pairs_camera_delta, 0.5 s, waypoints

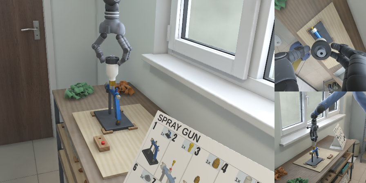R -110 -133 1224, -3 94 35, 96 13 -25, 62, tips 0 -43 170, 15 41 171, -15 42 172. Camera 603, 3 -94 -35

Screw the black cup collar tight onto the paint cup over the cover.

position x=+0 y=+0 z=-1 rotation rx=+0.5 ry=-13.8 rz=-5.0 grip=-11 thumb thumb_x=+0 thumb_y=+4 thumb_z=-5 index index_x=+0 index_y=-3 index_z=-5 middle middle_x=+0 middle_y=-8 middle_z=-12
